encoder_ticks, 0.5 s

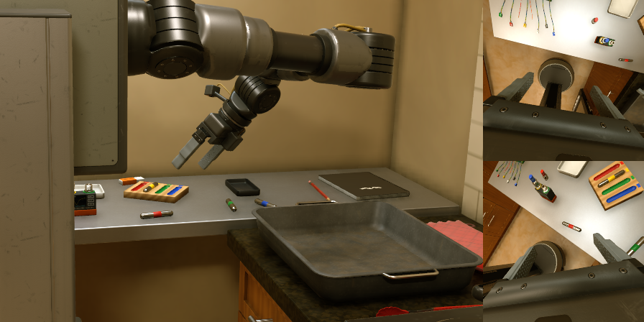R joints 50 81 -58 111 -52 14 76, 456 -398 135, 29 57 -77, 73 -65 -21, 110. L joints 135 -4 -121 101 -48 39 -163, 457 -9 313, 0 0 -100, 0 -100 0, 110. Torso joints 804. Camera -1141 8 537, 93 -30 -23, -30 -95 4
2617,2964,1387,3311,1452,2212,2916,110,3587,2000,677,3192,1504,2486,195,110,804

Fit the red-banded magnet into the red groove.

2877,2790,1047,3216,1429,2218,2696,110,3589,2000,677,3191,1503,2489,194,110,802
